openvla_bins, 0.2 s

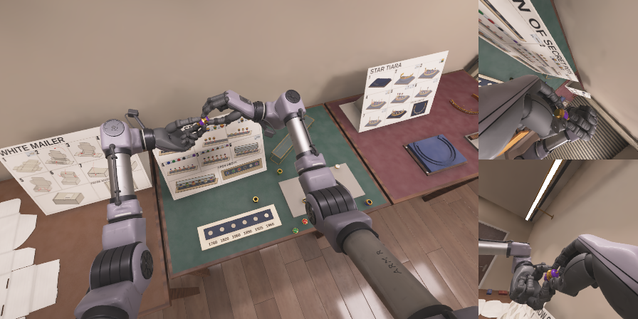R -92 -125 647, -90 37 21, -41 -65 -63, 12, tips 15 32 125, 22 61 126, 5 57 125, -12 41 60, -27 38 55. L -120 -111 652, 89 -41 -20, -32 -25 -91, 15, tips 15 -32 124, 22 -63 125, 5 -62 125, -12 -41 58, -27 -38 54. Base. Head -17 60. Camera 877, 0 -50 -87

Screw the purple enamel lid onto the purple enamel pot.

128 129 129 99 142 136 0 129 127 129 128 129 129 128 128 128 128 128 129 128 128 128 128 128 128 149 119 121 1 128 130 129 129 127 128 128 126 129 128 128 127 128 128 127 128 128 128 128 128
